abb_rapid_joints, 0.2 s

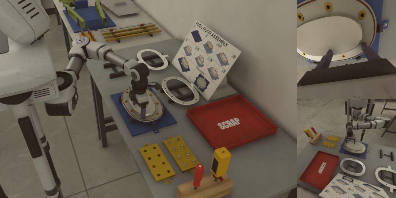R joints -66 98 82 134 81 95 -68, 582 12 909, 1 10 -100, -1 -100 -10, 89. Torso joints 588. Base. Camera 191 -951 1788, 33 71 -62, 91 -41 1
MoveAbsJ [-66.2,97.9,82.3,133.7,81.4,95.0,-67.5], vmax, fine, tool0;
g_MoveTo 89.1;
Set_torso [588.0];
Set_base [0.0,0.0,0.0];

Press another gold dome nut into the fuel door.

MoveAbsJ [-65.5,98.4,83.3,133.7,82.0,95.2,-68.1], vmax, fine, tool0;
g_MoveTo 90.0;
Set_torso [586.5];
